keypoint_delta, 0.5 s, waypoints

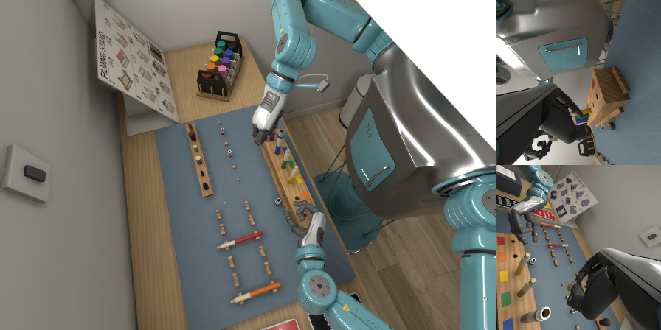R 49 524 349, 0 100 0, -62 0 -79, 2, tips 18 34 106, 19 57 108, 7 45 65. L 126 626 179, -48 57 67, -72 20 -67, 11, tips 15 -29 125, 15 -65 125, 7 -44 71. Base. Camera 717, 0 89 45, 100 0 0

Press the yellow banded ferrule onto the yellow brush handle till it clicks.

R576504434498500492502499501t500503499i500497499m500500500 L437469453546571432525565445t500500500i500500500m500500503 B501500500
